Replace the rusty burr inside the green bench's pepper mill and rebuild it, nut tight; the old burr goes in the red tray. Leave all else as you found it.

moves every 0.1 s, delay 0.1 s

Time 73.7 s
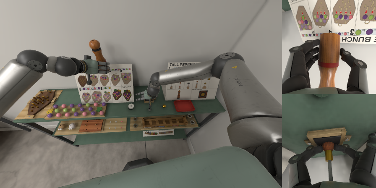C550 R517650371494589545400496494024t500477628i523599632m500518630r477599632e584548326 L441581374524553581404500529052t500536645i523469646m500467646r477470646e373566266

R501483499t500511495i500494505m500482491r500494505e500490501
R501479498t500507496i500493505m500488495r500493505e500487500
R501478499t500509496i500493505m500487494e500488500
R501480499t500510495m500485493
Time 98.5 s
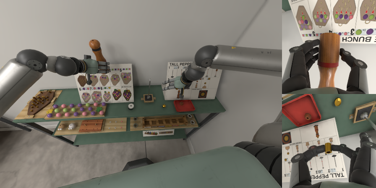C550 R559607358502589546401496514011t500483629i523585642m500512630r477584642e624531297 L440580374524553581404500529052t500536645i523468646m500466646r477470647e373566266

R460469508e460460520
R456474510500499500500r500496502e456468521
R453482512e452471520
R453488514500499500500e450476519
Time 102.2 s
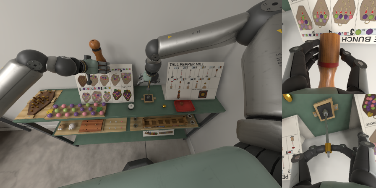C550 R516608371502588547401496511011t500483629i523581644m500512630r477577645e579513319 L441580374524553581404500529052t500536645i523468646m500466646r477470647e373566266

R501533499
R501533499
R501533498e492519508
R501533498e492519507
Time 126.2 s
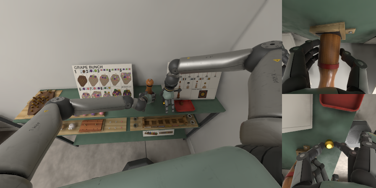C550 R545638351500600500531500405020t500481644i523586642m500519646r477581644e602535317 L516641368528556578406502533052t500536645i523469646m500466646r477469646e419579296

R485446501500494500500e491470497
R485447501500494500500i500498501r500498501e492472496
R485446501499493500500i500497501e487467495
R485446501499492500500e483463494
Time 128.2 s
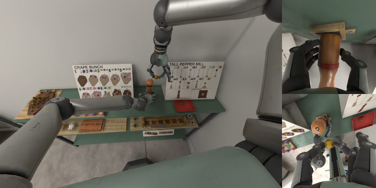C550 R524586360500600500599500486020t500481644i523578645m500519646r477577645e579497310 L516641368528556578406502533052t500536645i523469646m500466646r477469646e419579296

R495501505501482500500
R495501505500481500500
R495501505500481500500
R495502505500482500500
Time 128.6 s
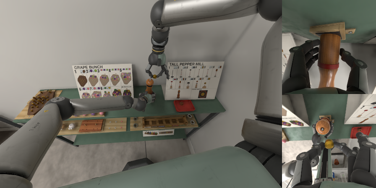C550 R522587363500600500599500514020t500481644i523578645m500519646r477577645e575497311 L516641368528556578406502533052t500536645i523469646m500466646r477469646e419579296

R495501504500481500500
R495501504500481500500e492505506
R495501505500482500500e493508507
R495502505500482500500
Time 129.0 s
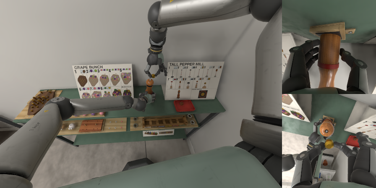C550 R520588365500600500591500541020t500481644i523578645m500519646r477577645e572497312 L516641368529556578406502533052t500536645i523469646m500466646r477469646e419579296

R495501505500481500500
R495501504500481500500
R495501505500482500500
R495502505500482500500
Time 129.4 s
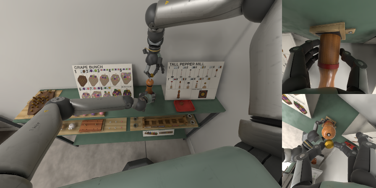C550 R518588368500600500576500565020t500481644i523578645m500519646r477577645e569498313 L516641368529556578406502533052t500536645i523469646m500466646r477469646e419579296

R496502504500484500500
R497501502500489500500
R498499501500493500500
hold
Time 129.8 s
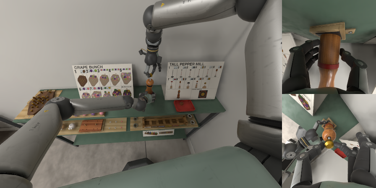C550 R516589369500600500561500579020t500481644i523578645m500519646r477577645e565497313 L516641368529556578406502533052t500536645i523469646m500466646r477469646e419579296

R500499499
hold
hold
R500506499500497500500
R501512499500495500500
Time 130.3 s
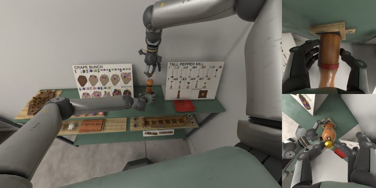C550 R516589370500600500560500580020t500481644i523578645m500519646r477577645e565497313 L516641368529556578406502533052t500536645i523469646m500466646r477469646e419579296

R501513499
R501511498500499500500
R500508498
R500506499
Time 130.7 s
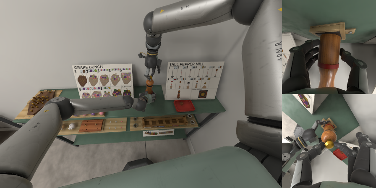C550 R517595369500600500556500583020t500481644i523578645m500519646r477577645e565499314 L516641368529556578406502533052t500536645i523469646m500466646r477469646e419579296

hold
R500501499
hold
hold
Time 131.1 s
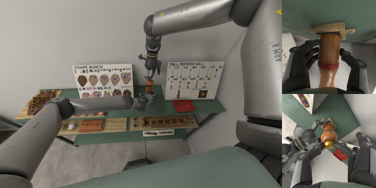C550 R517596369500600500556500583020t500481644i523578645m500519646r477577645e565500315 L516641368528556578406502533052t500536645i523469646m500466646r477469646e419579296

hold
R499500499500503500500
R499500499501522500500
R500500499501542500500
R500500499500552500500
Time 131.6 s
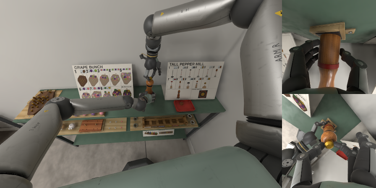C550 R517596369500600500573499568020t500481644i523578645m500519646r477577645e566501315 L516641368529556578406502533052t500536645i523469646m500466646r477469646e419579296

R499499500500553500500
R499499499501553500500
R500500499501554500500
R500500499500555500500e500509505
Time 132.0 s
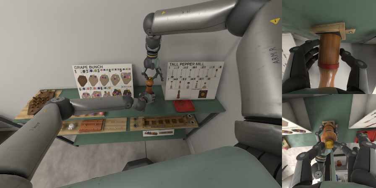C550 R517596369500600500600500496020t500481644i523578645m500519646r477577645e569506318 L516641368529556578406502533052t500536645i523469646m500466646r477469646e419579296

R500499499500554500500e497503502
R499499499500554500500e497502502
R500499499501554500500e497501501
R500499499501554500500e497499500
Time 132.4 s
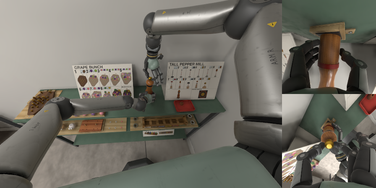C550 R517597370500600500565500424020t500481644i523578645m500519646r477577645e569509319 L516641368529556578406502533052t500536645i523469646m500466646r477469646e419579296

R500499499500553500500e497501501
R500499499500555500500e497501501
R500499499500554500500e497502501
R499499498500554500500e497501501
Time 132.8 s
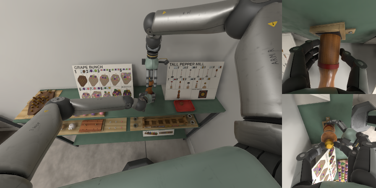C550 R517597370500600500492500400020t500481644i523578645m500518646r477577645e569508319 L516641368529556578406502533052t500536645i523469646m500466646r477469646e419579296

R499499498500554500500e498502502
R500499499501554500500e497502502
R500499499501553500500e497501501
R500499498500554500500e496499500
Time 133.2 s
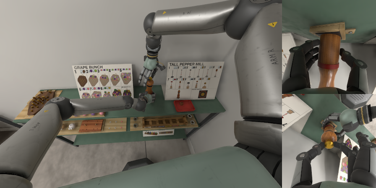C550 R517597370500600500422500437020t500480644i523578645m500518646r477577645e570508319 L516641368529556578406502533052t500536645i523469646m500466646r477469646e419579296

R499499499500554500500
R499499499500555500500e497502501
R500499499500554500500e497501501
R499499498500553500500e497500501
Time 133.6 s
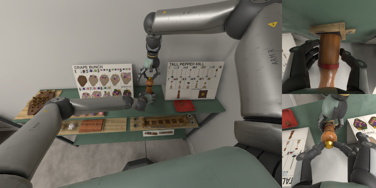C550 R517596370500600500401500512020t500480644i523578645m500518645r477577645e570509319 L516641367529556578406502533052t500536645i523469646m500466646r477469646e419579296

R499499499501555500500e498503502
R500499499501554500500e497501501
R499499498500554500500t500509497m500487495e497502502
R499499498500554500500t500503499m500495499e496500501
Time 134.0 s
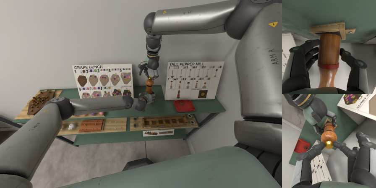C550 R517597370500600500440500580020t500480644i523578645m500518645r477577645e570509319 L516641368528556578406502533052t500536645i523469646m500466646r477469646e419579296

R499499499500552500500t500499500m500501500
R499499499500532500500
R500500499500511500500t500499500
Rt500499500m500501500
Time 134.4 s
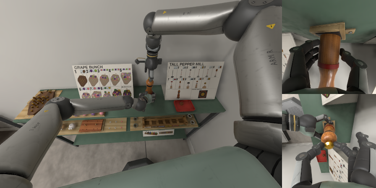C550 R516597370500600500494500600023t500478644i523578645m500520646r477577645e570510320 L516641368529556578406502533052t500536645i523469646m500466646r477469646e419579296

Rt500497500m500503500
Rt500492500i500508496m500508500r500508496
Ri500514492r500514492
Ri500514492r500514492
Ri500513492m500503501r500513491
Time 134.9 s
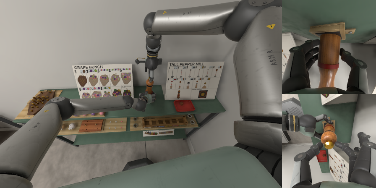C550 R517597370500600500494500600035t500473644i523584642m500526646r477583642e570510320 L516641368529556578406502533052t500536645i523469646m500466646r477469646e419579296

Ri500510493r500511492
R500501498t500499501i500509494r500509493
R500501498500489500500i500507495e495496499
R500500499500467500500r500504497
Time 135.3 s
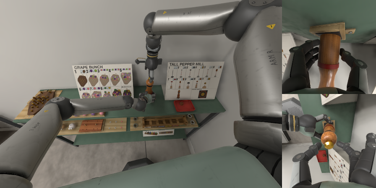C550 R517597369500600500494500600041t500470644i523598633m500529647r477598633e570510320 L516641368529556578406502533052t500536645i523469646m500466646r477469646e419579296

R499499499500451500500r500503498
R499499499500447500500i500501499e492491496
R500499499500446500500
R500499499500447500500e495496498
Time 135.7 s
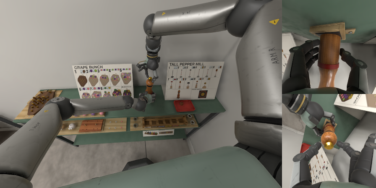C550 R516597369500600500437500578041t500470645i523601631m500529647r477603629e568506318 L516641368528556578406502533052t500536645i523469646m500466646r477469646e419579296

R500500498500446500500
R500500499500446500500e497501501
R500499499500446500500e498504503
R500499499499446500500
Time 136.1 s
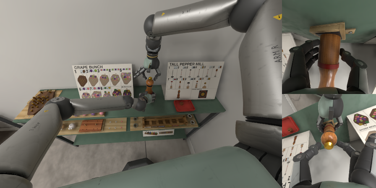C550 R516597369500600500400500509041t500470645i523601630m500529647r477603629e568504317 L516641368529556578406502533052t500536645i523469646m500466646r477469646e419579296

R500500499499447500500e496501501
R500499499500446500500
R500499499500447500500e498503502
R500499499500445500500
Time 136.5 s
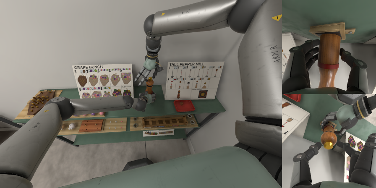C550 R517597369500600500424500435041t500470645i523601630m500529647r477602629e568504317 L516641368529556578406502533052t500536645i523469646m500466646r477469646e419579296

R500500499500446500500e497502502
R500499499500446500500e498504503
R500500499500447500500
R500500499500446500500e497502501
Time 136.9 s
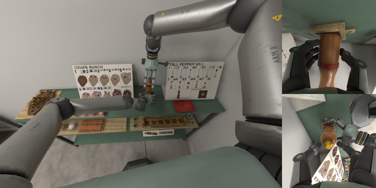C550 R517597369500600500495500400041t500470645i523601630m500529647r477602629e568504317 L516641368529556578406502533052t500536645i523469646m500466646r477469646e419579296

R499499499500447500500e498504502
R500499499500447500500e497503502
R500499499500447500500e497502502
R500499499500446500500
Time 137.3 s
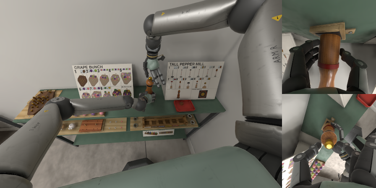C550 R517597369500600500569500427041t500470645i523601630m500529647r477602629e568504317 L516641368529556578406502533052t500536645i523469646m500466646r477469646e419579296

R500500499500446500500e497502502
R500499499500446500500
R500500499499446500500t500504500m500496500e498503502
R500499499500447500500t500506500m500494500e498503502
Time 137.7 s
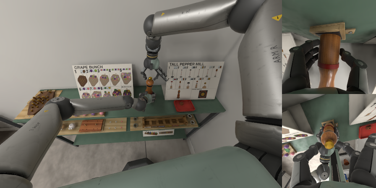C550 R517597369500600500600500500041t500470645i523601630m500529647r477602629e568504317 L516641368529556578406502533052t500536645i523469646m500466646r477469646e419579296

R500500499500446500500
R500499499500446500500t500506500m500494500
R499499498500458500500t500506500m500494500
R500499499500479500500t500506500m500494500
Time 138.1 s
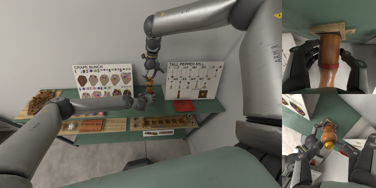C550 R517597369500600500570500571030t500475645i523601630m500523647r477602629e566502316 L516641368529556578406502533052t500536645i523469646m500466646r477469646e419579296

Rt500506500m500498500
Rt500506500m500500499
Rt500505498i500501499m500492497
R500500499500513500500t500509496i500498502m500484494r500497503
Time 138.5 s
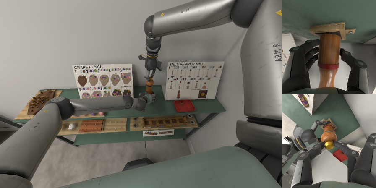C550 R517597370500600500555500583023t500480646i523601630m500520647r477602629e566501315 L516641368528556578406502533052t500536645i523469646m500466646r477469646e419579296

R500500499500534500500t500510495i500494505m500480493r500493506
R500499499500548500500t500510496i500492506r500493506
R500499499500552500500t500511496i500492506m500481493r500493506
R499499499500553500500t500512495i500493505m500480492r500493505
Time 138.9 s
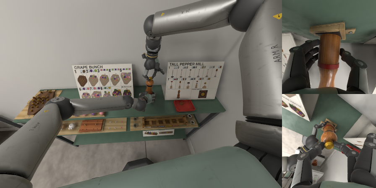C550 R517597369500600500585500552019t500481645i523596635m500518646r477597634e567504317 L516641368529556578406502533052t500536645i523469646m500466646r477469646e419579296

R499499498500555500500i500493504r500494504
R499499499501554500500i500494504r500495503
R499499499501554500500i500494503r500495503e498503502
R499499498500554500500i500494503r500494503
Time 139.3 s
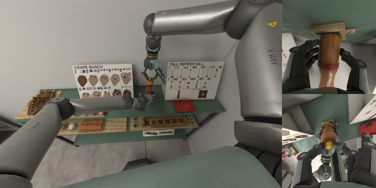C550 R517597369500600500597500476019t500481645i523587640m500518646r477590639e570509319 L516641367529556578406502533052t500536645i523469646m500466646r477469646e419579296

R499498498500553500500i500496502r500494503e496500501
R500499499500554500500i500495502r500495503e496498500
R499499499500555500500r500495503e496499500
R499498499501553500500e497501501
